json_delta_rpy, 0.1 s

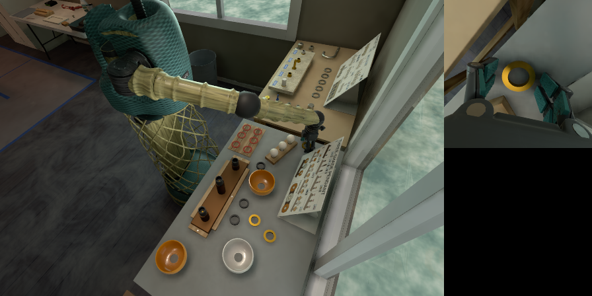R 849 184 18, 0 1 -100, 44 -90 0, 80. Base. Camera 828 -752 1144, -33 51 -80, 90 43 -10

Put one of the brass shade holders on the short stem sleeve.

{"arm": {"grip": 0.46}}
